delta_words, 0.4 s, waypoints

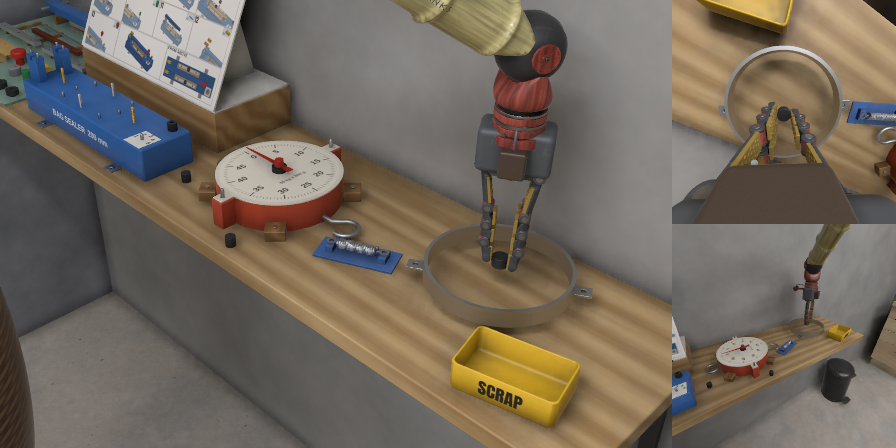R 216 651 938, -1 100 -1, -96 -1 27, 20. Camera 723, 0 55 84, 100 0 0

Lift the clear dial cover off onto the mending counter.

R left 1 down 21 away 1 tipaway 0 close 20
